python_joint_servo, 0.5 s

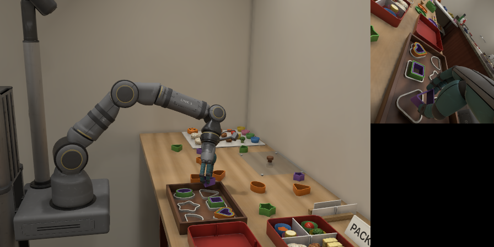R joints -10 36 -12 76 -24 88 124, 499 -79 70, 0 0 -100, -50 -87 0, 30, tips 13 17 104, 18 58 105, 3 61 105. Torso joints 478. Base. Camera 198 -1232 547, 18 95 -24, 98 -19 1
arm.servo_j([-0.179, 0.630, -0.210, 1.327, -0.427, 1.540, 2.169])
arm.gripper.move(0.030)
arm.move_thumb(0.013, 0.017, 0.104)
arm.move_index(0.018, 0.058, 0.105)
arm.move_middle(0.003, 0.061, 0.105)
torso.move(0.478)
base.move(0.000, 0.000, 0.000)

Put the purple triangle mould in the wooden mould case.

arm.servo_j([-0.184, 0.642, -0.212, 1.350, -0.437, 1.504, 2.185])
arm.gripper.move(0.015)
arm.move_thumb(0.013, 0.023, 0.103)
arm.move_index(0.018, 0.054, 0.104)
arm.move_middle(0.003, 0.058, 0.104)
